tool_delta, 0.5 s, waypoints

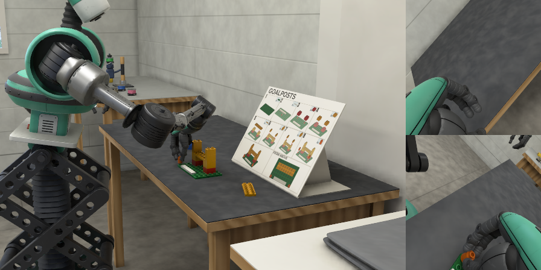R -79 463 1650, -3 100 4, -61 -5 79, 6, tips 15 36 123, 24 56 125, 5 57 125, -10 43 56, -22 42 51. L -461 395 2170, -1 100 0, -99 -1 -12, 22, tips 15 -28 124, 23 -65 125, 6 -66 125, -10 -40 66, -22 -39 60. Base. Camera 499, 0 23 97, 100 0 0

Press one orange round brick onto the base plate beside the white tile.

R500500511500500500494t502518493i497491496m500492496r500499500l501499500 L500500500500500500499t500500500i500500500m500500500r500500500l500500500 B500500500
